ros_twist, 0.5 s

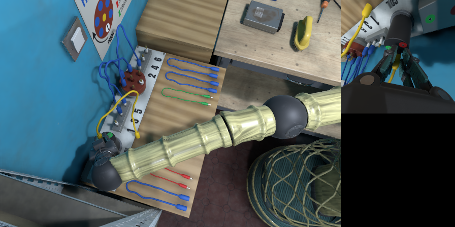R 1077 53 146, 39 -51 -77, 79 61 0, 17. Camera 827 220 953, 4 -36 -93, -99 -15 2

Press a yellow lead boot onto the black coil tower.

twist: {linear: {x: -0.001, y: 0.001, z: 0.001}, angular: {x: 0.01, y: 0.00, z: 0.00}}
gripper: {position: 0.032}
